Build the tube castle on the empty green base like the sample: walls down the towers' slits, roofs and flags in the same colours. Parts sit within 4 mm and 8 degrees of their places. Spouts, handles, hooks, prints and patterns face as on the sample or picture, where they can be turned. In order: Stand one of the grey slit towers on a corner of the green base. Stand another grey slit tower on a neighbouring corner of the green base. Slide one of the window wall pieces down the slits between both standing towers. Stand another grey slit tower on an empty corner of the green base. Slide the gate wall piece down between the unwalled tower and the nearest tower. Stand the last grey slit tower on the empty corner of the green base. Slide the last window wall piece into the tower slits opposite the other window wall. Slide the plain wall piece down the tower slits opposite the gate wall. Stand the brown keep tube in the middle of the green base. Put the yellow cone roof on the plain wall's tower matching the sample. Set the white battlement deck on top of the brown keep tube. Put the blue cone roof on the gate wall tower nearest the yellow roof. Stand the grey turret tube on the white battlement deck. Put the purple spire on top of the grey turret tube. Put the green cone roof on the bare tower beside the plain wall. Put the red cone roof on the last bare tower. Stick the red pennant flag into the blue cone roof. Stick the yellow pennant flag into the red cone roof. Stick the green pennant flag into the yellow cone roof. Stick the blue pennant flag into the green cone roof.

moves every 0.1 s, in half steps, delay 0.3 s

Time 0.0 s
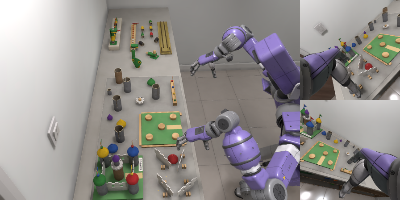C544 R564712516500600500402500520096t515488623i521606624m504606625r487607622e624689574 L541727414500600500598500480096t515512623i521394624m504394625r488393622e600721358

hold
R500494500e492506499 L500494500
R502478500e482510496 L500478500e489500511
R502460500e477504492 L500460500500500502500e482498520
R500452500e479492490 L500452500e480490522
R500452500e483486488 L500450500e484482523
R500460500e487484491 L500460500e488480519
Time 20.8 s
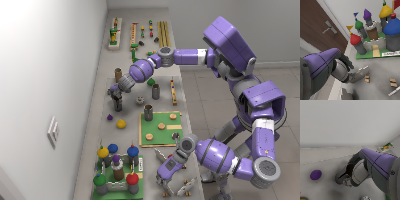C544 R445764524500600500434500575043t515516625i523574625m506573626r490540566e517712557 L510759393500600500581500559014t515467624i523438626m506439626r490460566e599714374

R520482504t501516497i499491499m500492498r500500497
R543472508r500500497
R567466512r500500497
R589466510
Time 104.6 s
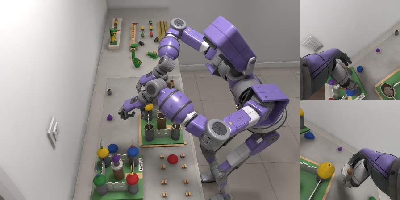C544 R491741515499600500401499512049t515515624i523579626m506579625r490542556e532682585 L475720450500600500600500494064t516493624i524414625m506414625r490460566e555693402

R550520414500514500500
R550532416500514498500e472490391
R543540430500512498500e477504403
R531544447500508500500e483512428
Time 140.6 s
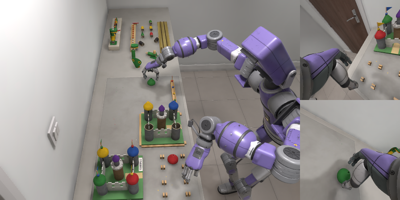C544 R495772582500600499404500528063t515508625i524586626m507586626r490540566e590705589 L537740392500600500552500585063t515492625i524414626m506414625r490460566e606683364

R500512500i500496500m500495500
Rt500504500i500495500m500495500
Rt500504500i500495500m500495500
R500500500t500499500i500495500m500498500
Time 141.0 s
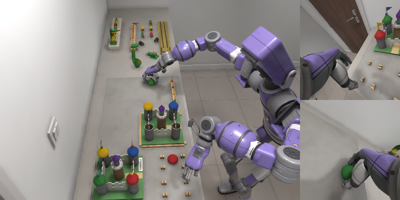C544 R495779582500600500404500528056t515511625i524583626m507582626r490540566e589706588 L537740392500600500552500585063t515492625i524414626m506414625r490460566e606683364

Ri500495500m500500499
Rt500504499i499499499m500498499
Rt501511499i499498499m500495499r500500498
R500498498t501514498i499497499m500494499r500500497
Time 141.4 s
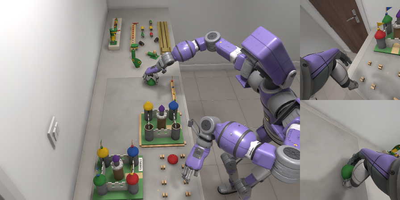C544 R495779582500600500404500528052t515512625i524578626m507579626r490540566e589706588 L537740392500600500552500585063t515492625i524414626m506414625r490460566e606683364

R501488492t501512499i500495500r500500497
R500474478t500512499i500494500m500493499r500500497
R498460454500498500500r500500497
R499450430500494500500r500500497
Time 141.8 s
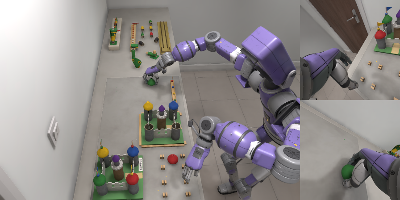C544 R495779582500600500404500528049t515514624i523578625m506578625r490540563e589706588 L537740392500600500552500585063t515492625i524414626m506414625r490460566e606683364

R498446413500494500500
R497444401500494500500t501512499r500501497
R496444395500494500500e469478483
R498444395500492498500e464474477
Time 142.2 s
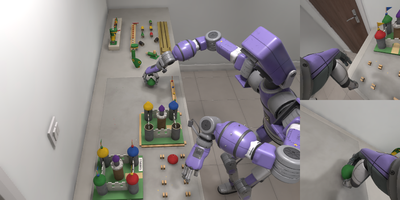C544 R495770571500600500403500526049t515514624i524577626m507578625r490541560e588704588 L537740392500600500552500585063t515492625i524414626m506414625r490460566e606683364

R498444395500492498500r500501499e462474472
R498446395500492498500e459478468
R498446397500494500500e457476464
R498444395500494500500e456468458
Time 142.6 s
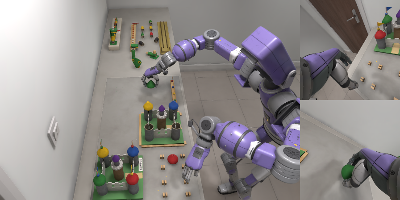C544 R494759550500600500402500521049t515514624i524577626m507578625r490542557e582700583 L537740392500600500552500585063t515492625i524414626m506414625r490460566e606683364

R498444395498494500500
R498448397498492500500
R496450395500492500500
R496454393500492500500
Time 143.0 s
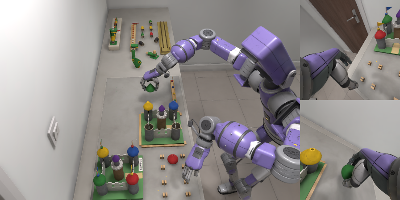C544 R494747528500600500401500517049t515514624i524577626m507578625r490542557e573694575 L537740392500600500552500585063t515492625i524414626m506414625r490460566e606683364

R498460391500494500500
R498468389500494500500e461468426
R497480387500492500500
R496494389498492500500
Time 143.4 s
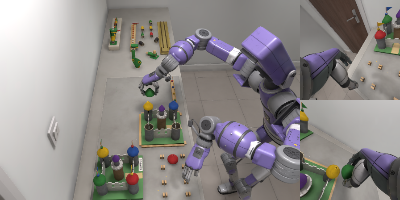C544 R493737506500600499401500511049t515514624i524577626m507578625r490542557e563688562 L537740392500600500552500585063t515492625i524414626m506414625r490460566e606683364

R498520395498494500500
R499542401500494500500
R498560415500494500500
R498564434500494502500
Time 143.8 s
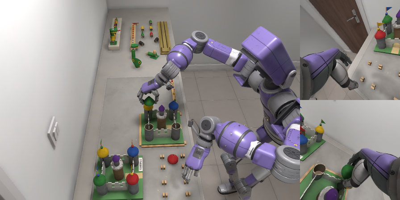C544 R492734484501600499400501506049t515514624i524577626m507578625r490542557e556685546 L537740392500600500552500585063t515492625i524414626m506414625r490460566e606683364

R500556458
R500540480
R499524494
R500512498
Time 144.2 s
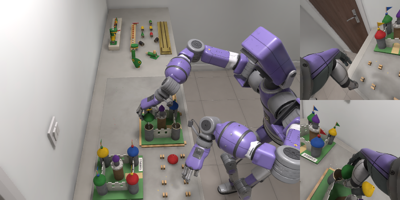C544 R492746467500600500400500502049t515514624i524577626m507578625r490542557e551690534 L537740392500600500552500585063t515492625i524414626m506414625r490460566e606683364

hold
R500500500
hold
hold
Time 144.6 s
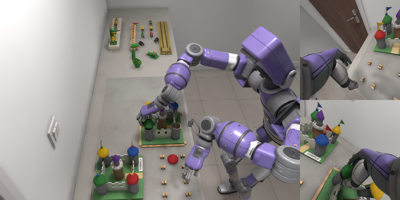C544 R492750466500600500400500502049t515514624i524577626m507578625r490542557e550692533 L537740392500600500552500585063t515492625i524414626m506414625r490460566e606683364

R500500500498500498500
R502504502
R502510502500500498500
R502516500500500498500
R500518500
R500520500
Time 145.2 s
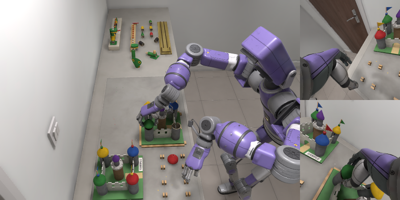C544 R492751466501600499400501502049t515514624i524577626m507578625r490542557e550693533 L537740392500600500552500585063t515492625i524414626m506414625r490460566e606683364

R500514502
R500508500
hold
hold
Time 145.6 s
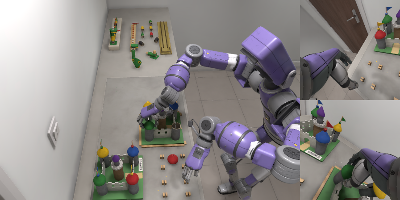C544 R492755466502600499400502502049t515514624i524577626m507578625r490542557e550694533 L537740392500600500552500585063t515492625i524414626m506414625r490460566e606683364

R500506500t501509499i499496499m499495498r500501499
Rt500503500i500499500m500498500r500501500
Rt500499500i500501500m500501500r500499500
R502502500t500499500i500502500m500502500r500499501
Rt500499500i500502500m500502500
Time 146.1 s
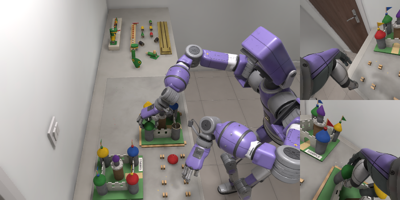C544 R492755466501600499400501502050t515513624i524577625m506578625r490543556e550694533 L537740392500600500552500585063t515492625i524414626m506414625r490460566e606683364

R500498500t500498500i500502500m500502500
R500488500t500495500i500506500m500506500r500500501
R500476500t500496500i500506500r500499505 L500500502
R500458500r500498506 L497500508
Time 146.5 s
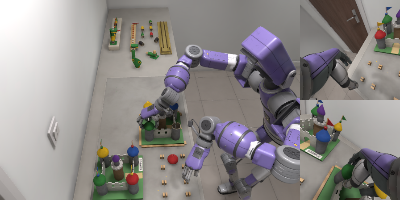C544 R492755466502600499400502502054t515511624i524580625m506580625r490542557e550694533 L537740392500600500552500585063t515492625i524414626m506414625r490460566e606683364

R500442502t500504500i500496500m500497500r500499507 L494502518
R500430504t500510500i500490500m500490500e508462503 L486512537
R503426510t500512500i500488500m500488500r500500503e511458509 L479524556
R507426529t500511500i500488500m500488500 L473536574
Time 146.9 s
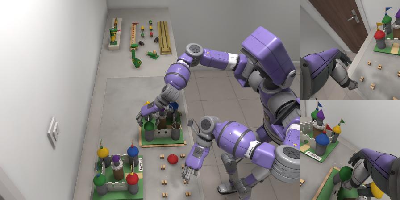C544 R492747466502600499400502502061t515508624i524584626m506585625r490540563e551691534 L536740394500600500552500585063t515492625i524414626m506414625r490460566e605683365

R515434552t500510500i500487500m500488500 L472544582
R521440572t500510500i500489500m500489500 L470548586e436516562
R526454585t500510500i500494500m500495500 L470548586e439516567
R529476593t500504500i500497500m500496500 L470548584
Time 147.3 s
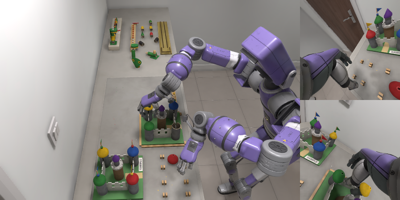C544 R494733471501600499400501502031t515522625i524568626m506569625r490540566e554683539 L531747407501600500552500585063t515492625i524414626m506414625r490460566e594685373

R531494601502498500500t500501500m500500501 L470550582
R531514601t500504499i499497499m500497499r500500499 L478550566
R533524602t500502500i499500500m500499500r500500499 L483550549
R534530604r500499500 L489542529
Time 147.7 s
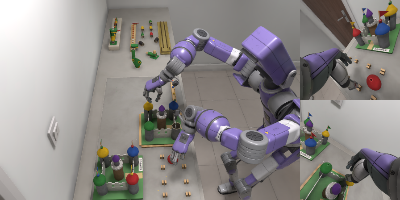C544 R500727490501600499400501502017t515530625i524562626m506562625r490540566e561682557 L525757425501600500552500585063t515492625i524414626m506414625r490460566e582690388

R533532602i500501500r500500501 L495528514
R531532599 L500516504
R532534603
R532532603
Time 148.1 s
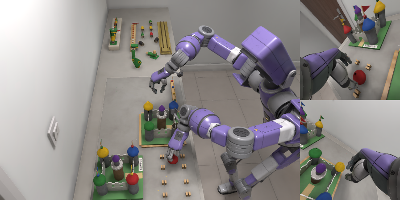C544 R507732511501600499400501501014t515532625i523561626m506561625r490540566e573689575 L523765432500600500552500585063t515492625i524414626m506414625r490460566e577696395

R533532602
R531532599500498500500
R532534603
R531532601 L500500500
